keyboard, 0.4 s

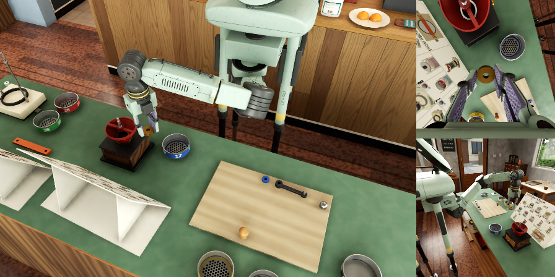R -219 783 771, 1 100 1, 80 -1 60, 35. Base. Camera 1812, -2 74 68, 100 2 0

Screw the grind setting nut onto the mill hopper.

> a89 r7 w63 q11 x11
